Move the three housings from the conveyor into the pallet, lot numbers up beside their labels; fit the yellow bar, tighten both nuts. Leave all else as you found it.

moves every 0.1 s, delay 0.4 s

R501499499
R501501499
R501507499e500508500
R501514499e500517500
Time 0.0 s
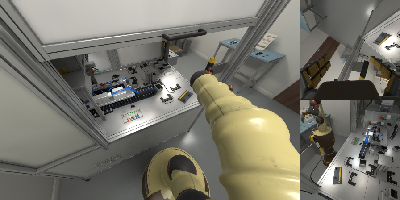C549 R599604357567561542427543554132e530536230

R501521499e500522500
R501525499e500522501
R501525499e500521501
R501520499e500521500
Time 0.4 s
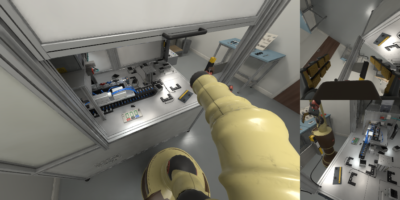C549 R599605357567561542427543554132e530536230

R500519499e500521500
R500520499e500521500
R501519499e500521500
R501518499e500521500
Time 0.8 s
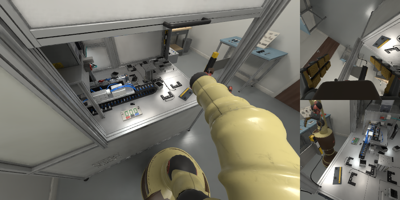C549 R599606357567561542427543554132e530536230

R501518499e500521500
R501514499e500521499
R501507499e500514499
hold
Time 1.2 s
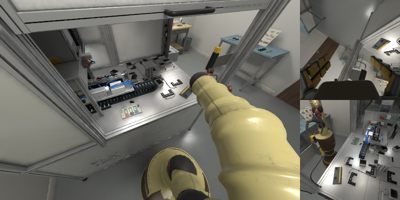C549 R599606357567561542428543554132e530534230

hold
hold
hold
hold
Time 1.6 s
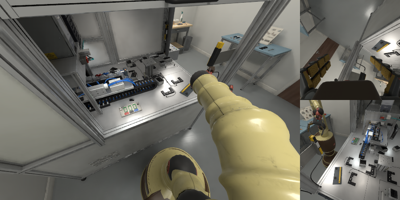C549 R599604357567561542428543554132e530536230

B503501500
B511503498
B520507497
B530510496
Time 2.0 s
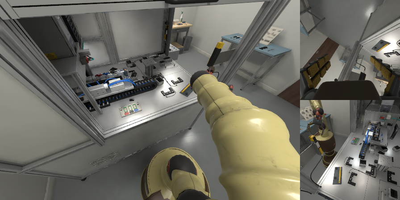C549 R599605357567561542428543554132e530536230

B537512494
B542514493
B545515493
R500499499 B545515494
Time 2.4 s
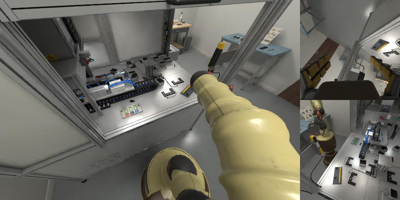C549 R598605358567561543427542554132e528536231

B542514494
B536512495
B529509496
B519506497
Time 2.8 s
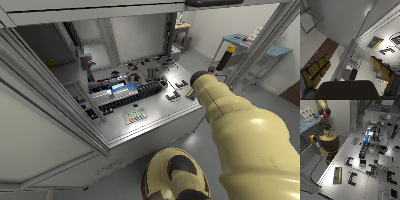C549 R599605357567561542427543554132e532536228

B509503498
hold
hold
hold
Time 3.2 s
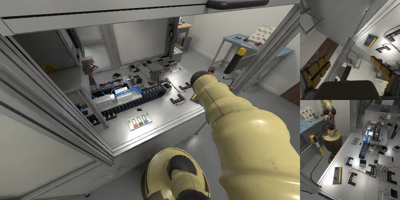C549 R599605356567561542428543554132e531536228

hold
hold
hold
hold
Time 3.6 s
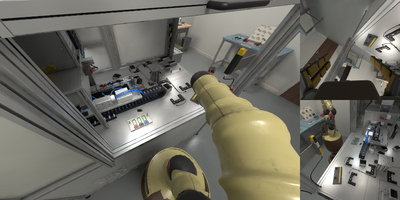C549 R599604357567561542427543554132e529536230

R490501505501501506460
R477504513502501513460
R466507520503502519460
R458509524503502523500
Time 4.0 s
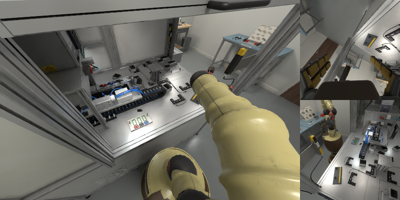C549 R598605357567561542427542554132e530536230

R453509527503502526500
R451507527503503527460
R450504526503504526460
R450502525502505525460
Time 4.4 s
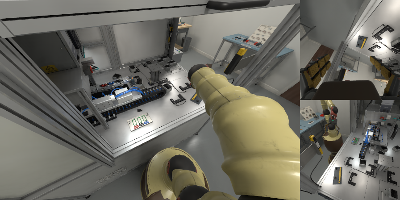C549 R582608366548576543421517558122e533533235

R449499523500506525460
R448498522498507525460
R448498521497509524462
R448498521496509523500
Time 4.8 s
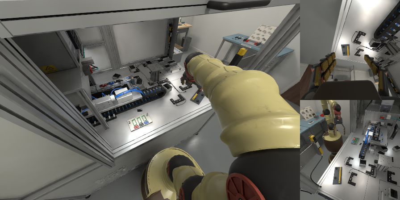C549 R561610378522588543425487565086e535531244

R448498519495510522500
R447498518493510521500
R446499516492511520500
R446501516491512520500
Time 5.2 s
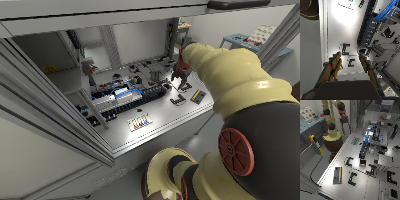C549 R541610386499593538440470574054e537529257

R447504515489512519500
R447506514488512517500
R447509513487513516500
R447511512486513515500
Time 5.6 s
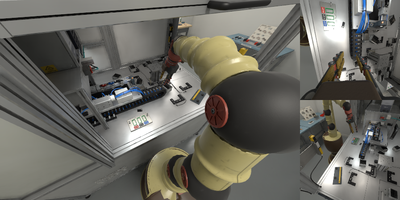C549 R518610393478593528463465586044e537529270

R448514511485513513500
R449516511485512511500
R450515514487507508500
R451512518490501506500
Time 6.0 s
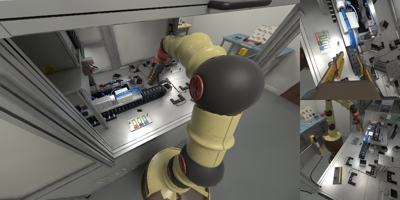C549 R492615400460591514490481598044e535532286

R452506523494493503500
R454501527497486501500
R456497529499482500500
R458496529500481500500
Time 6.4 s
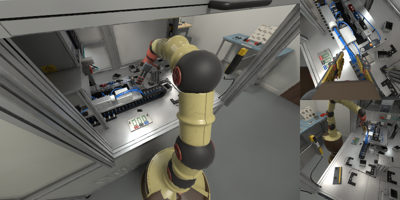C549 R471621407452588501498498600044e529538304

R461496526501483500500
R465498523501485500500
R470500517501488500500
R475505509501492500500
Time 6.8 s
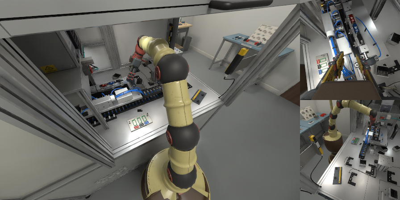C549 R454621418455588488475501597044e518552326

R482507502501495501500
R490505499
R497502499
R500500499
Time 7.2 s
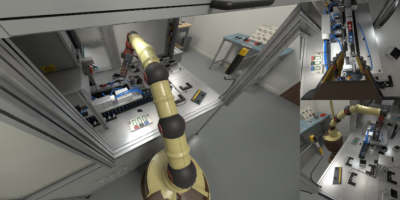C549 R441622426460589480458501591044e508568340

hold
hold
hold
hold
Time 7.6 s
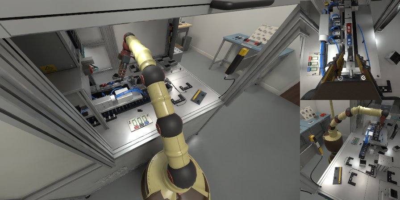C549 R438624426459589480456500590044e506570342

R503497497
hold
R502497498
hold
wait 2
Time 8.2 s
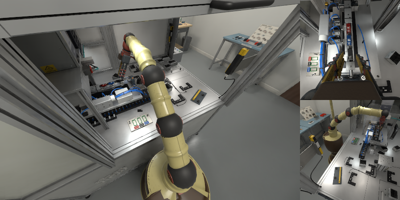C549 R438623426459589480456500590044e506569341

hold
hold
R497504496500500500487
R491509494
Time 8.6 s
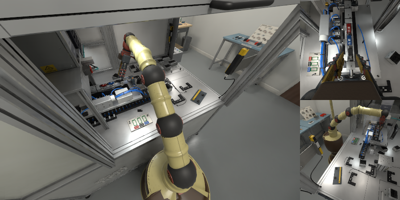C549 R438623426459589480456500590044e506570342

R487512493500499500500
R487512493
R491512495500499500500
R496509496
R500506497
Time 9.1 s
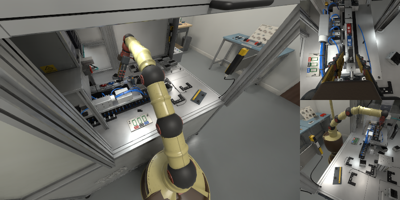C549 R435626425459589480456500590044e504570341

R501503498
R501500499
hold
R501499499500500500469
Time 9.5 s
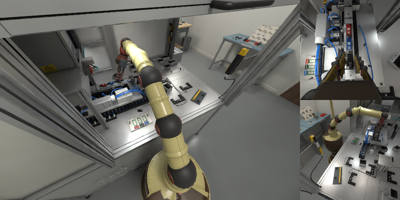C549 R432632423460589479455500589031e503570340

hold
hold
hold
hold
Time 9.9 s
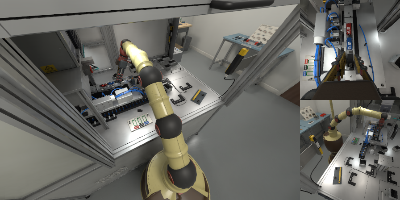C549 R431633423460589479455500589031e503571341

R502498499
hold
hold
hold
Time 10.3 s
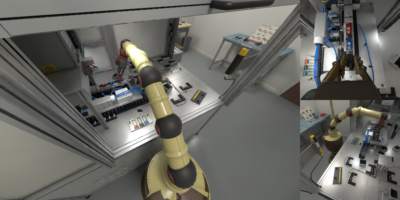C549 R431633423460589479455500589020e503571341

hold
R502493499
R504487499
R509480500
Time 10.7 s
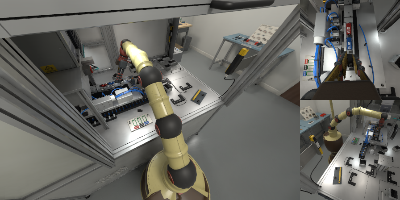C549 R431633423460589479455500589019e503571341

R515475499500501500500
R523473491500505500500
R528475480500510501500
R527484470500514502500
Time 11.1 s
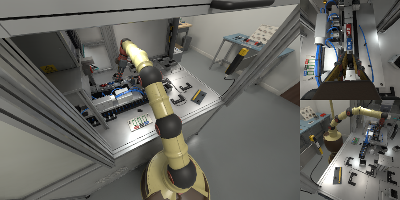C549 R433628423460589479455500589019e504570340

R523494464500517501500
R520501463499518501500
R519502463499518501500
R521503462499518500500
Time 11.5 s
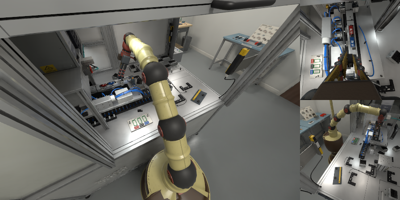C549 R441620417456588484464499593019e513554327

R523503461499518500500
R524503460500518500500
R524504459500518500500
R524507459499518500500
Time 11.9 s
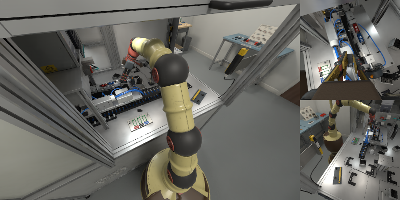C549 R449621403451587496491499600019e522540305

R525509459499518500500
R524512462499518499500
R522516465499518499500
R519520471499518499500
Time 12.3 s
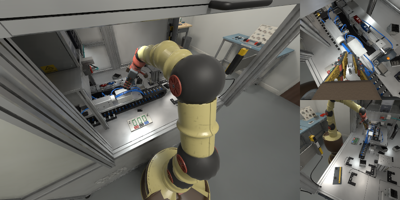C549 R459623386451586510519499598019e530532282

R517524475499518499500
R514528479499519499500
R512531483499519498500
R510534486499518498500
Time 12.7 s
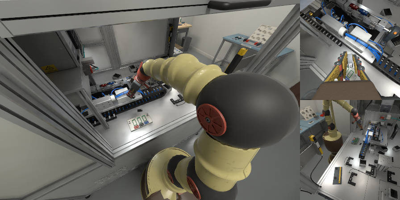C549 R468630371455586523546500589019e537531263

R508537490499518499500
R506538492499518499500
R505537493499518499500
R505538493499515499500
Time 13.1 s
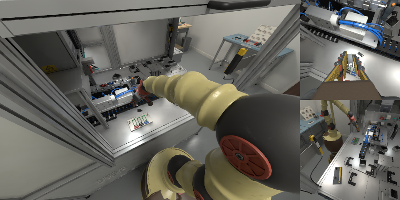C549 R474645362466588534571500570019e539531259

R504541494499512500500
R503537496499509500500e481505527
R502528498e484505522
R502517499e491505514
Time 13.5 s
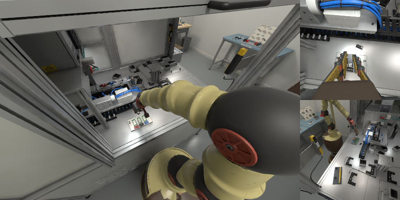C549 R476660359476589539585500552019e535532266

R503510499e496505507
R502503499e498503504
Re498502503
hold
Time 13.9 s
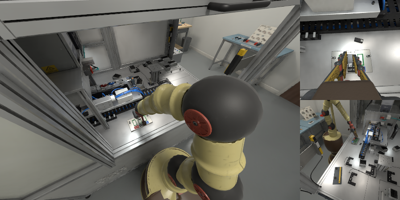C549 R477676358481589540590500544019e529535274

hold
hold
hold
R501499500
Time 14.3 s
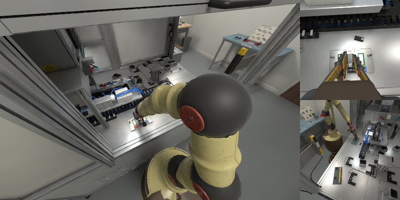C549 R477677358481589541590500543019e529535275

R501499501
hold
hold
R502498499
hold
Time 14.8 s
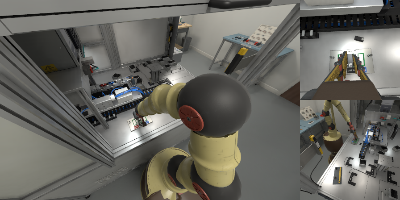C549 R476677358481589540590500543019e528535275

hold
hold
hold
R502507500
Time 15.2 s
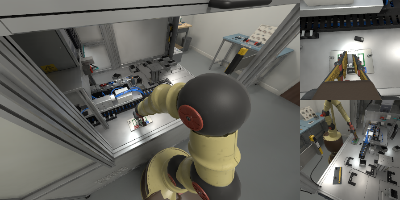C549 R477677358481589541590500543019e528535275

R503514501501499500500
R503516501
R502511501
R502507500
R502504499
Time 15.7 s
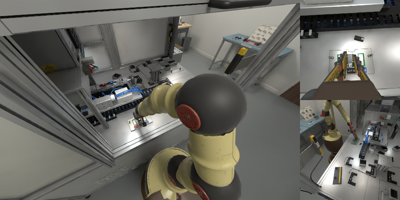C549 R477681358481589541590500544019e527537276

hold
R501500500
R501499500
hold
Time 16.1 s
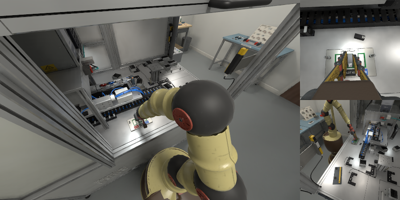C549 R477685359480589541590500544019e527541277

R501498500500500501510
R501498500500500501508
R501498500500500500500
hold
